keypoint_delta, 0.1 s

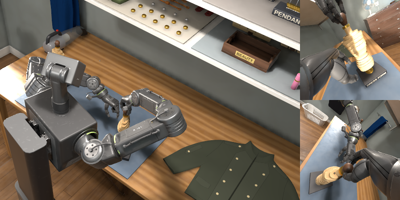R 28 1277 1220, 2 100 0, -54 1 84, 28, tips 13 20 104, 20 61 105, 6 61 105, -8 34 51, -18 33 46. L -37 1407 1301, 16 93 -32, -92 26 30, 23, tips 12 -15 104, 13 -64 105, 5 -37 62, -9 -34 55, -18 -34 49. Base. Camera 1596, 8 70 71, 99 -11 0

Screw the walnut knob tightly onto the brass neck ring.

R503500500518501517476500482t500499500i500501500m500501500r500500500l501500500 L500500500t500500500m500500500r500500500l500500499 B500500500
